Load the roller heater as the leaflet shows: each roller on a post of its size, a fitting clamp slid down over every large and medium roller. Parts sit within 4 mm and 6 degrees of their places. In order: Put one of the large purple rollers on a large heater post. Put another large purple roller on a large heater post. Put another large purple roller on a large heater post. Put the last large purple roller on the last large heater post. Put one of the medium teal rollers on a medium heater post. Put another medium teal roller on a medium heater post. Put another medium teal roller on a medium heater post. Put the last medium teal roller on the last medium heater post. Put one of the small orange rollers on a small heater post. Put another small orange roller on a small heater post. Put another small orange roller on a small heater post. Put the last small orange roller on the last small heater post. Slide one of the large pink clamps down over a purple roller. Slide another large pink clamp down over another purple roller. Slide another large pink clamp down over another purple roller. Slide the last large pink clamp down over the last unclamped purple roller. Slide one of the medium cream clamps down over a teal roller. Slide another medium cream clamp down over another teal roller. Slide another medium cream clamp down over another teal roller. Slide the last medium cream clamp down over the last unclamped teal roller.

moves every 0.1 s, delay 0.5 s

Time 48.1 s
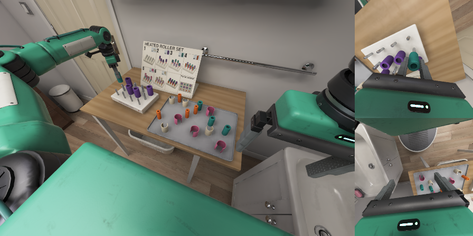C550 R548553274499600500407499538110e639511264 L409602422500600500453500588030e378543334

L500523499e503504503
L500523499e503506503
L500519499e503506503
L501510499e503504503
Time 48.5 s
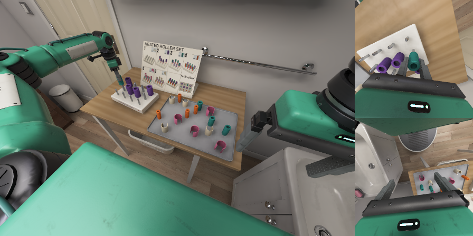C550 R548553274499600500407499538110e639511264 L409606422500600500453500588030e378544334

Le502500501
hold
hold
L500499499500500500511
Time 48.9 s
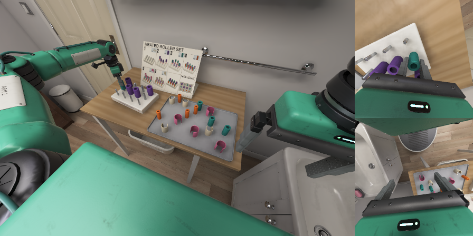C550 R548553274499600500407499538110e639511264 L409616422500600500453500588030e379547335

hold
hold
hold
L500495498
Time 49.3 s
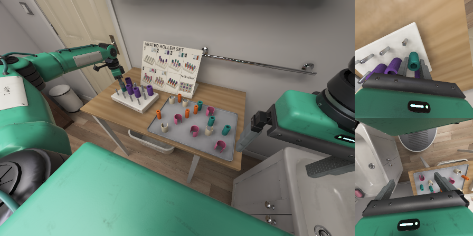C550 R548553274499600500407499538110e639511264 L409619422500600500453500588030e379547335

L500482498
L504468497
L520465493
L537471488
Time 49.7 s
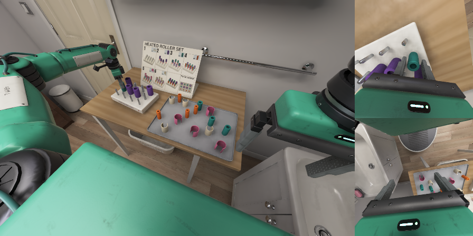C550 R548553274499600500407499538110e639511264 L409619422500600500453500588041e379547335

L551483485e510491508
L558494482e514493512
L561499481e517494514
L561501481e520496516
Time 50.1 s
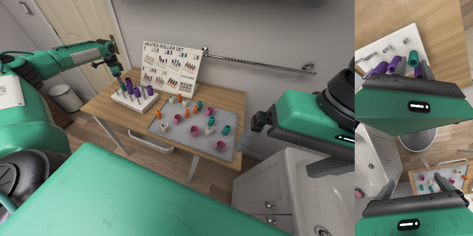C550 R548553274499600500407499538110e640511264 L411610421500600500453500588041e378545334

L562501481e523495517
L562501481e526495518
L561501481e529495519
L561501481e533495520
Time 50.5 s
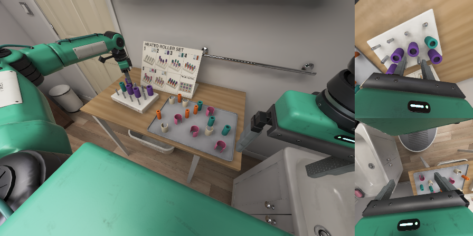C550 R548553274499600500407499538110e639511264 L429605416500600500453500588041e381542337

L561501481e536495520
L561501481e538496519
L561501481e540498518
L561501481e543498517
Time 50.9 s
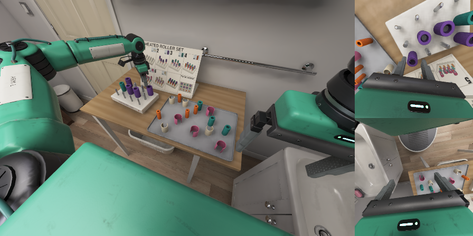C550 R548553274499600500407499538110e639511264 L459606408500600500453500588041e393539345

L561501481e547498516
L561501481e549499514
L561502481e552501512
L559504481e552501509
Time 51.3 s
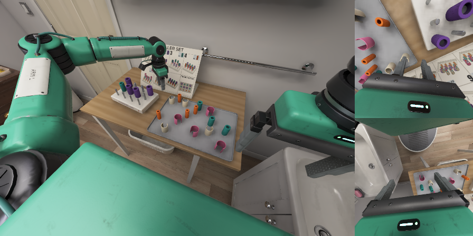C550 R547553274499600500407499538110e639511264 L485607400500600500453500588041e409537353

L556510482
L550516484
L533519489
L516518495
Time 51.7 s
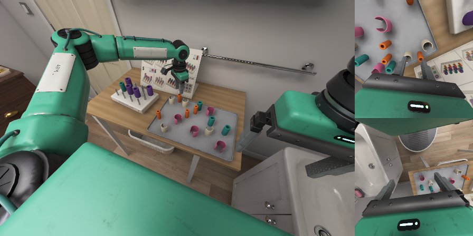C550 R547553274499600500407499538110e639511264 L511608393500600500453500588041e429536359

L504511498
hold
L499499499
hold
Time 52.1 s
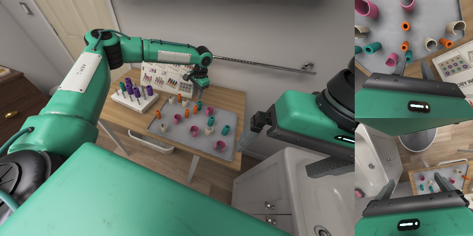C550 R547553274499600500407499538110e639511264 L534613386500600500453500588041e447540361

hold
hold
L498500500
hold
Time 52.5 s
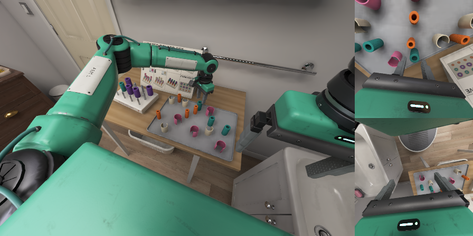C550 R547553274499600500407499538110e639511264 L536617385500600500453500588041e449542361

hold
hold
L499509500e503503500
L499520500
L499524500
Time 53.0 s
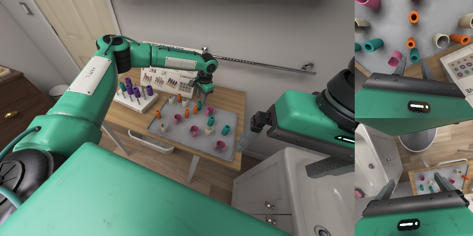C550 R547553274499600500407499538110e639511264 L536618386500600500453500588041e448542362

L499520500
L499511499
hold
hold
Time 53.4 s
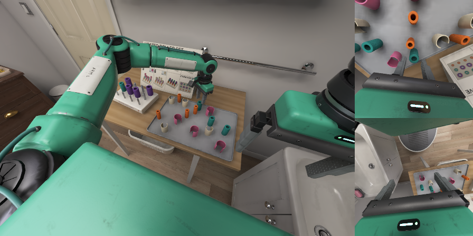C550 R547553274499600500407499538110e639511264 L536620386500600500453500588041e449543362

hold
L500499500500500500485
hold
L499499499
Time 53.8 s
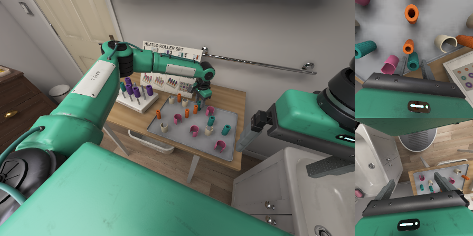C550 R547553274499600500407499538110e639511264 L536628386500600500453500588041e449546362

hold
L499497499
L500487499500500500496
L500474499
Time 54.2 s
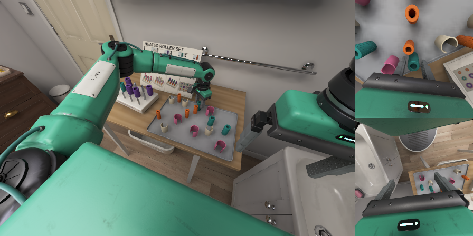C550 R547553274499600500407499538110e639511264 L536627386500600500453500588030e450546362

L499460498e498480498
L497452499e496475497
L488450503e488475496
L475456508
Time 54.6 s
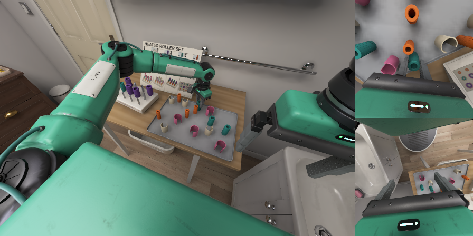C550 R547553274499600500407499538110e639511264 L536627386500600500453500588030e449546362

L459470515
L448483519
L443492522e457499494
L442496521e458500492
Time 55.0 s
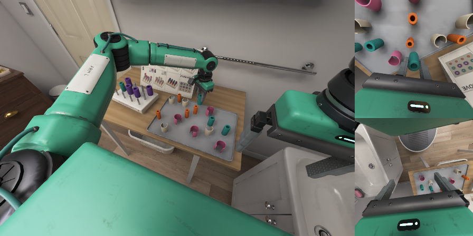C550 R547553274499600500407499538110e639511264 L535612386500600500453500588029e447538361

L442497521e460503491
L443497521e463505490
L443496521e464504488
L443497521e467505488
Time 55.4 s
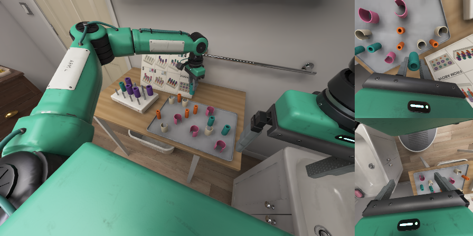C550 R547553274499600500407499538110e639511264 L520599392500600500453500588029e433533359

L443497521e469505487
L443497521e474504488
L443497521
L443496521
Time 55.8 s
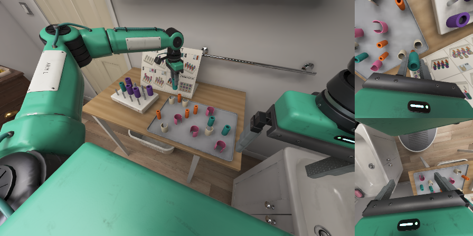C550 R547553274499600500407499538110e639511264 L495598401500600500453500588029e415534355

L444496521
L444498521e485505491
L446501520e489503493
L451504518e493504496
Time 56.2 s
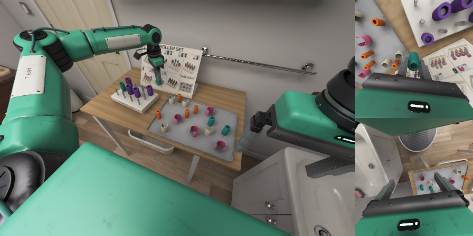C550 R548553274499600500407499538110e639511264 L471597411500600500453500588029e401535349

L465508512e496506498
L480509507e500505501
L492506502501500500500
hold
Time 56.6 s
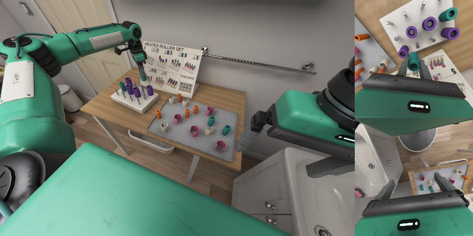C550 R548553274499600500407499538110e639511264 L443596421500600499453501588029e391539343

hold
hold
hold
hold
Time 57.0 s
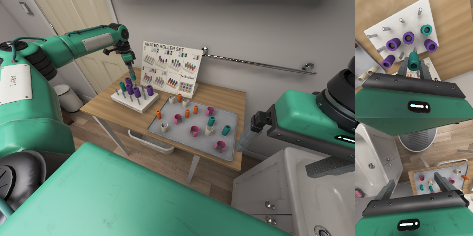C550 R548553274499600500407499538110e639511264 L430600426500600500453500588029e389540342

L502498498
hold
hold
hold
L501504500
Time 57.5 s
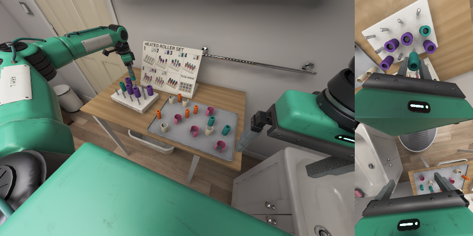C550 R548553274499600500407499538110e639511264 L429600426500600500453500588029e389540342

L501509500
L501511500
L501511499
L501511498
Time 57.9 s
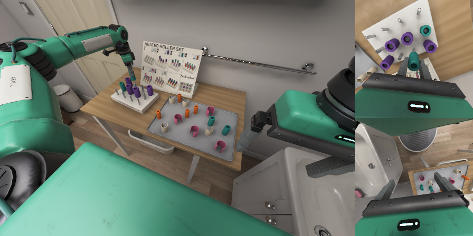C550 R548553274499600500407499538110e639511264 L430600426500600500453500588029e389540342

L500512498
L500518499
L501523499
L501523499e504506503
